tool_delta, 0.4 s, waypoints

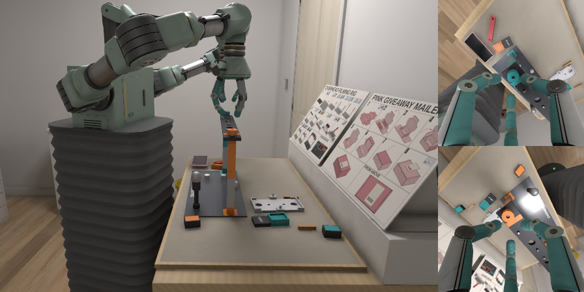R 41 125 877, 0 100 0, -41 -1 91, 39, tips 0 -28 147, 24 14 147, -24 13 147. L 32 126 1234, 0 100 0, 99 0 -15, 40, tips 0 28 147, 24 -14 147, -24 -14 147. Base. Camera 455, 0 25 97, 100 -1 0

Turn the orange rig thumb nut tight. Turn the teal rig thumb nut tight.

R504488512500500490501t500500500i500500500m500500500 L491501510501499489501t500500500i500500500m499500500 B500500500
